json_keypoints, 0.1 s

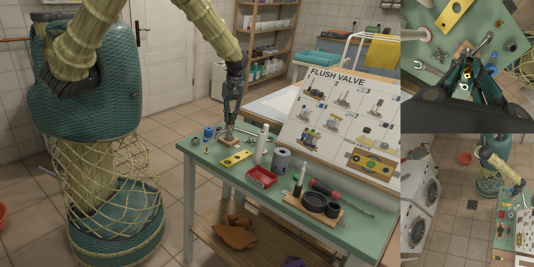R 617 70 123, 0 -1 -100, -100 -7 0, 15. Camera 880 -894 587, -33 81 -48, 92 40 3
{"arm": {"points": [617.0, 70.7, 243.2, 634.7, 71.0, 123.2, 599.6, 68.5, 123.2]}}

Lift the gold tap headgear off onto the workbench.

{"arm": {"points": [618.0, 69.4, 242.9, 626.0, 74.7, 122.8, 608.6, 64.3, 122.9]}}
